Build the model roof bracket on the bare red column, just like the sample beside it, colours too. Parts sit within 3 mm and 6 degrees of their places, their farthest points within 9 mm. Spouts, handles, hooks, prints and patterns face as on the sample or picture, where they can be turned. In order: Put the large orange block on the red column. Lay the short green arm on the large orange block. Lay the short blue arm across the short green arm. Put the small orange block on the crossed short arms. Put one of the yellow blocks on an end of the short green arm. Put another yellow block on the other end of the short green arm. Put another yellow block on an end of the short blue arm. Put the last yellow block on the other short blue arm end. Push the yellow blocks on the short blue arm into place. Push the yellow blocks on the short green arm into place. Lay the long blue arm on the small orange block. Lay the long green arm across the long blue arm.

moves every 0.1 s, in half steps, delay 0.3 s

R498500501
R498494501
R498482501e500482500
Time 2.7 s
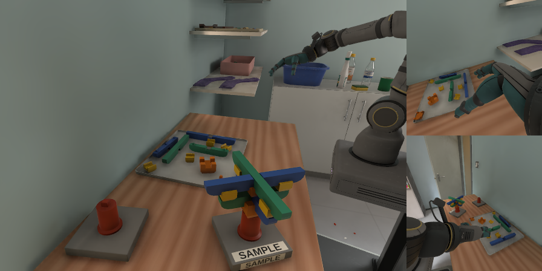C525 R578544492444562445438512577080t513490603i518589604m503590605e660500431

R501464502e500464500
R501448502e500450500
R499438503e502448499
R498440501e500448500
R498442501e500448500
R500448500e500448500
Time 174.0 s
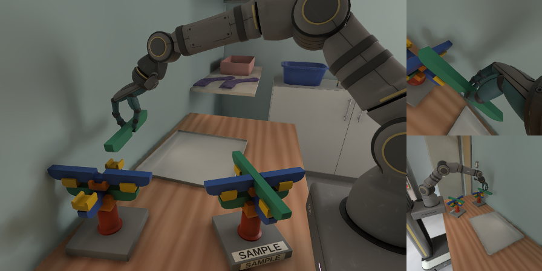C525 R449561389500600500401500515015t512523605i518550606m503552605e547499360

B501525500
B500513500
hold
hold
hold
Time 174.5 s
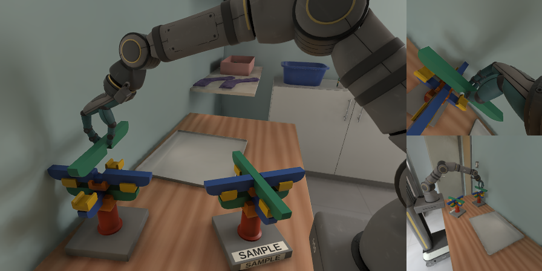C525 R443561370500600500401500515015t512523605i518550606m503552605e542499344

hold
hold
hold
R496506488500498500500
R494512474500496500500
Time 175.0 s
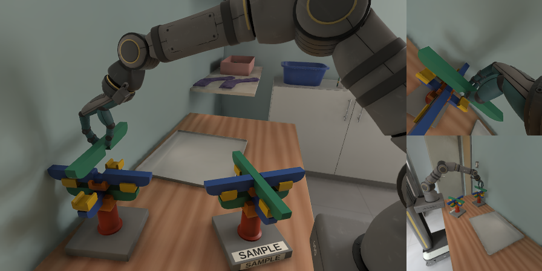C525 R443561370500600500401500516015t512523605i518550606m503552605e542499344

R490514467500494500500
R492512470500494500500
R496508482
hold
hold
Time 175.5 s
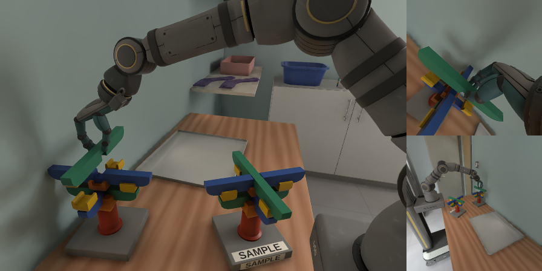C525 R441563365500600500401500513015t512523605i518550606m503552605e541499343

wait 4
R500514500500506504500
R501528497501510506500
R501534497
R499530498
R501528502t504518495i499484494
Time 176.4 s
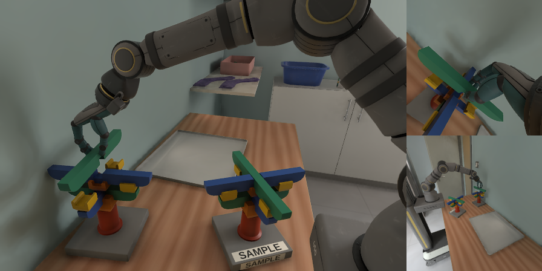C525 R441565364499600500401499514015t512523605i518550606m503552605e541498343

R500528500
R500526500
R500526500
R500520500
hold
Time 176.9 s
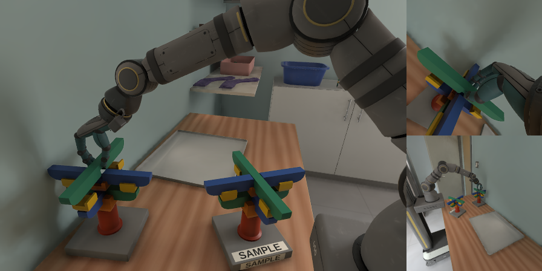C525 R441572364498600500401498516015t512523605i519549606m503551605e540499343

hold
hold
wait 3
R500504500t502509498i499492497m500498500
R500500500t501500500i500499500m500499500
Rt500499500i500501500m500501500
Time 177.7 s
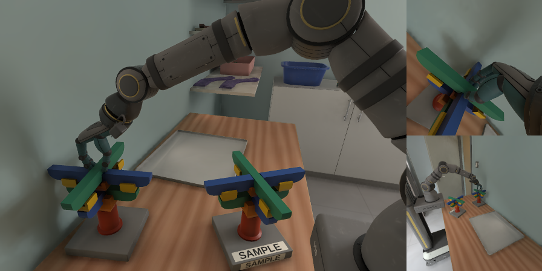C525 R441574364498600500401498516015t512523605i519549606m503551605e539500343

Rt500498500i500501500m500502500
Rt500498500i500502500m500503500
Rt500497500i500503500m500503500
R501500502503500501500t500492500i500512499m500508500
R501496502t501486499i499516498m500511499
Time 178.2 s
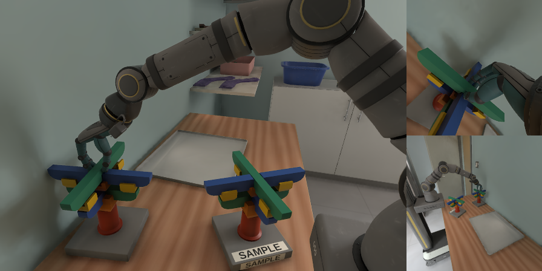C525 R441573364498600500401498516019t512521605i519552606m503553606e539500343

R502482504499500498500t501486499i499511499
R502466504496502496500t501492500
R502468504496516496500t500501500
R501482502498532496500t500505500m501501500
R500496500501556497500
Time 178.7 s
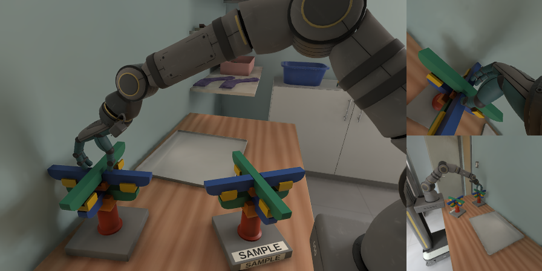C525 R441571364499600500401499516045t513507604i518566605m503565605e540499343

R500500500500574500500t500503500
R500498500500592500500
R499496503501602502500
R498494501503608501500
R498496501502610499500
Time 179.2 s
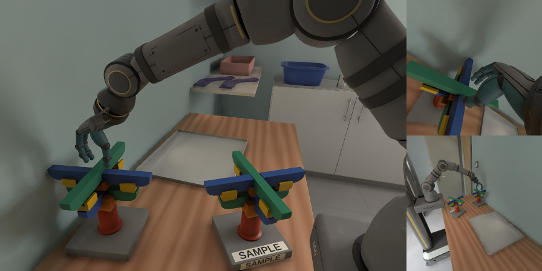C525 R442569364501600498417501555041t513512604i518566605m504566605e535495329

R498498501502606499500
R500500500502598499500
R502500499502582499500
R502500499502562499500
R502502499500538500500
